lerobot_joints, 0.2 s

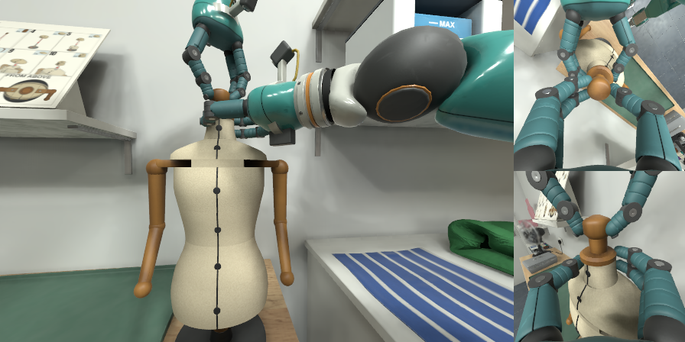R joints 72 41 -54 115 24 -26 145, 478 127 1188, 47 88 -1, 88 -47 0, 40, tips 0 -28 145, 12 28 146, -12 30 146. L joints 120 50 -77 71 -65 108 -162, 479 131 1240, 0 -1 -100, -84 55 0, 23, tips 0 21 145, 12 -18 146, -12 -19 146. Torso joints 489. Base. Head 10 2. Camera 197 16 1118, 98 18 -3, 18 -98 0
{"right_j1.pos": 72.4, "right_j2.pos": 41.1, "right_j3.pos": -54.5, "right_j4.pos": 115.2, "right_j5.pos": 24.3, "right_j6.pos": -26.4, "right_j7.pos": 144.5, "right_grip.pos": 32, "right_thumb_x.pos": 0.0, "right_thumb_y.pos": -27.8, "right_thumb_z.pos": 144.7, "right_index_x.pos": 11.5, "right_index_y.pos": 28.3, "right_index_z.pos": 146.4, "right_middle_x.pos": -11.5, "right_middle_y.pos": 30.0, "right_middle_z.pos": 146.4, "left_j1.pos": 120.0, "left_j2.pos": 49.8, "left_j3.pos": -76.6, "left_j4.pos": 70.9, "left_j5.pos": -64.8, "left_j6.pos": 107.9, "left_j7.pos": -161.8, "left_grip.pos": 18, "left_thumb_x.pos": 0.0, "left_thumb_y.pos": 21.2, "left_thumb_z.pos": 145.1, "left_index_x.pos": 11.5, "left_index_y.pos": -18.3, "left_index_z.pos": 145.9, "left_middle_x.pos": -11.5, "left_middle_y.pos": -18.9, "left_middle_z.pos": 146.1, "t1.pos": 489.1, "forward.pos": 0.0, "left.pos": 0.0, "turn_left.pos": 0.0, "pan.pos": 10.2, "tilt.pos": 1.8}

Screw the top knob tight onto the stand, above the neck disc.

{"right_j1.pos": 72.4, "right_j2.pos": 41.2, "right_j3.pos": -54.4, "right_j4.pos": 115.3, "right_j5.pos": 24.3, "right_j6.pos": -26.3, "right_j7.pos": 144.5, "right_grip.pos": 20, "right_thumb_x.pos": 0.0, "right_thumb_y.pos": 3.9, "right_thumb_z.pos": 130.9, "right_index_x.pos": 11.5, "right_index_y.pos": 2.6, "right_index_z.pos": 137.3, "right_middle_x.pos": -11.5, "right_middle_y.pos": 1.3, "right_middle_z.pos": 136.6, "left_j1.pos": 120.0, "left_j2.pos": 49.9, "left_j3.pos": -76.5, "left_j4.pos": 71.0, "left_j5.pos": -64.8, "left_j6.pos": 107.7, "left_j7.pos": -161.2, "left_grip.pos": 6, "left_thumb_x.pos": 0.0, "left_thumb_y.pos": -3.2, "left_thumb_z.pos": 134.1, "left_index_x.pos": 11.5, "left_index_y.pos": -0.7, "left_index_z.pos": 138.7, "left_middle_x.pos": -11.5, "left_middle_y.pos": -0.1, "left_middle_z.pos": 138.8, "t1.pos": 489.0, "forward.pos": 0.0, "left.pos": 0.1, "turn_left.pos": 0.0, "pan.pos": 10.0, "tilt.pos": 1.8}
